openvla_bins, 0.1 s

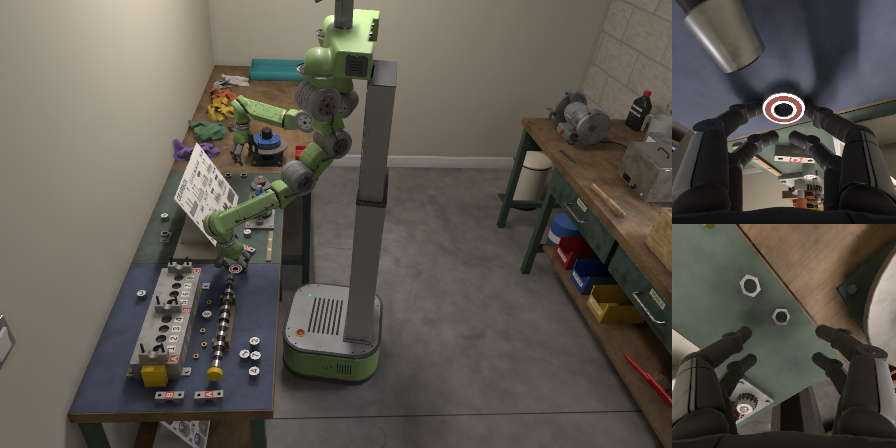R -413 -298 2302, -4 81 59, 60 -45 66, 71, tips 19 -43 146, 18 43 147, -18 43 147, -18 -42 147. L -355 146 1824, 8 58 81, -93 -25 27, 41, tips 19 28 146, 18 -30 146, -18 -14 143, -18 14 143. Base. Camera 2023, 5 -81 -58

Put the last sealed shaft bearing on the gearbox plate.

128 128 128 128 128 128 142 128 128 128 128 128 128 128 128 128 128 128 128 129 126 127 128 128 128 55 128 130 127 128 126 128 128 127 128 128 130 128 128 128 128
